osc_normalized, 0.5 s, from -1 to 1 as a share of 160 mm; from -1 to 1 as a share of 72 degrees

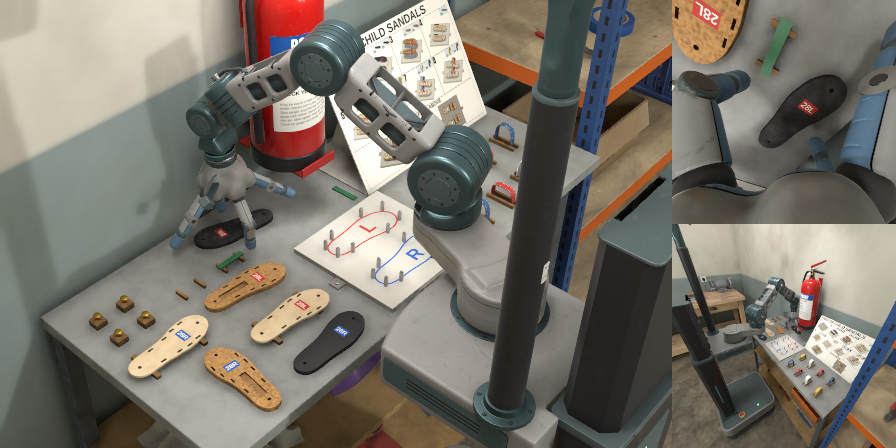R 636 44 43, -4 -10 -99, 95 -30 -1, 110, tips 0 -64 158, 124 0 138, 0 64 158, -124 0 138. Base. Camera -504 1022 1263, 52 -58 -63, -74 -67 0

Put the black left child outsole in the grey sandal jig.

[-0.002, -0.002, -0.045, 0.000, 0.000, 0.000, -0.37, 0.000, 0.000, 0.000, 0.000, 0.000, 0.000, 0.000, 0.000, 0.000, 0.000, 0.000, 0.000, 0.000, 0.000, 0.000]
